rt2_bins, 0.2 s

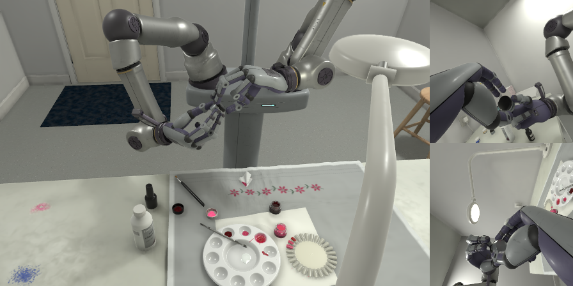R 516 -115 972, -23 76 61, 90 41 -16, 22, tips 16 30 137, 24 67 138, 6 70 139, -11 28 71. L 503 -88 990, 24 -72 -65, -36 55 -75, 43, tips 16 -22 137, 25 -82 138, 6 -81 138, -11 -31 88. Camera 1174 -88 1372, -80 -3 -60, -4 100 1

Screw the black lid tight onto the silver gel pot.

0 128 128 128 134 111 112 238 128 128 128 128 128 128 128 128 128 128 128 128 129 127 128 117 185 177 151 128 128 128 128 128 128 128 128 128 128 128 128
